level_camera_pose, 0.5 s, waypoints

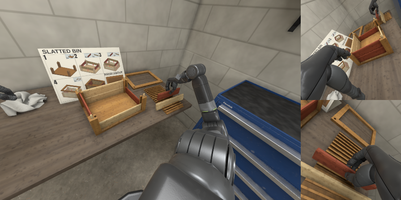R 180 382 547, 0 100 0, -56 0 83, 4, tips 15 38 124, 23 56 125, 6 56 125, -10 42 56, -22 42 51. L -424 263 189, 20 94 29, -53 35 -77, 96, tips 15 12 123, 21 -106 124, 4 -106 125, -13 -107 122, -28 -104 102. Base. Head -54 36. Camera 476, 8 65 75, 99 -13 0
R545596387500600500444500583004t500500500i500500500m500500500r500500500l500500500 L394566297520594529447535423096t500500500i500500500m500500500r500500500l500500500 B500500500 E500500

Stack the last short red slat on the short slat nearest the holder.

R538572386500600500436500576000t503522491i498488495m500491496 E501500
